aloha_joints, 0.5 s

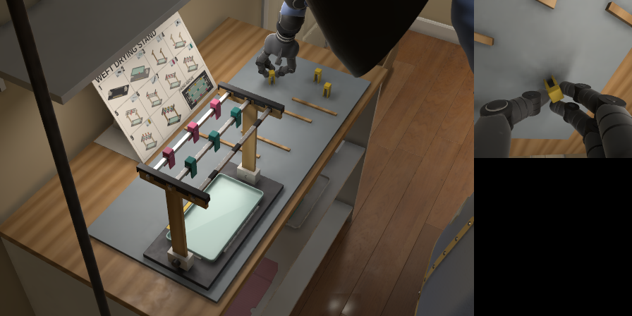R joints 118 63 -127 93 -70 -5 108, 811 -644 61, 25 -18 -95, 96 19 21, 5, tips 0 -16 176, 15 18 178, -15 6 176. Torso joints 628. Base. Camera 248 908 1318, 29 -64 -71, -91 -41 0
[2.052, 1.103, -2.212, 1.625, -1.216, -0.085, 1.878, 0.04, 0.000, -0.016, 0.176, 0.015, 0.018, 0.178, -0.015, 0.006, 0.176, 0.628, 0.000, 0.000, 0.000]

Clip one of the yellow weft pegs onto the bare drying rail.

[2.065, 1.106, -2.204, 1.627, -1.232, -0.076, 1.859, 0.00, 0.000, -0.011, 0.174, 0.015, 0.009, 0.175, -0.015, 0.007, 0.176, 0.628, 0.000, 0.000, 0.000]
